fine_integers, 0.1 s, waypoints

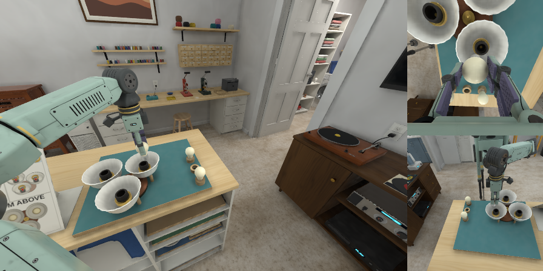R 722 53 206, 1 0 -100, 100 9 1, 44. Base. Camera 240 -31 530, 79 -29 -54, -34 -94 0
72165,5265,20608,21134,23145,28,4355,0,0,0

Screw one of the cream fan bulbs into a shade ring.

72535,13151,20555,13026,28505,19,3432,34,-69,0
